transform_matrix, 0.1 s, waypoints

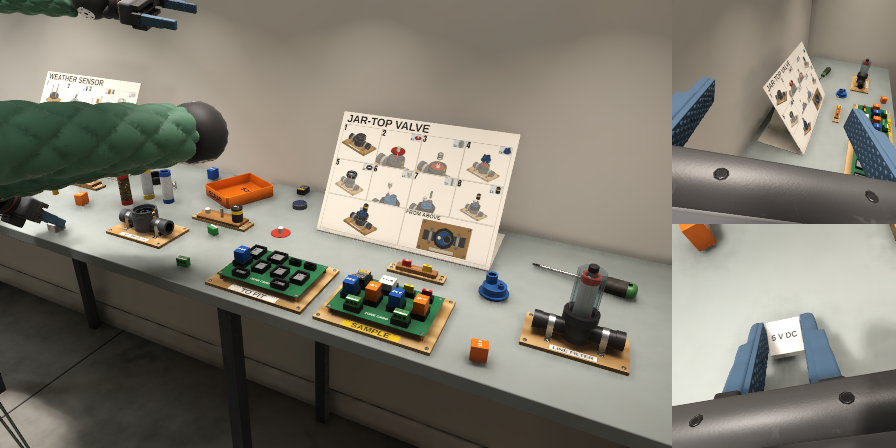R 418 292 28, 68 24 -70, 34 -94 0, 28. L 744 157 482, 63 -76 -16, -77 -60 -21, 110. Base. Camera 137 -977 577, 62 64 -44, 72 -69 1
right matrix: 0.656 0.335 0.676 0.418 0.232 -0.942 0.242 0.292 0.718 -0.002 -0.696 0.028; gripper: 0.028
left matrix: -0.065 -0.772 0.632 0.744 -0.253 -0.600 -0.759 0.157 0.965 -0.210 -0.156 0.482; gripper: 0.110
base: 0.000 0.000 0.000

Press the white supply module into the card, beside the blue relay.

right matrix: 0.655 0.336 0.677 0.418 0.232 -0.942 0.242 0.292 0.719 -0.001 -0.695 0.031; gripper: 0.000
left matrix: -0.066 -0.772 0.633 0.744 -0.254 -0.600 -0.759 0.158 0.965 -0.211 -0.156 0.482
base: 0.000 0.000 0.001
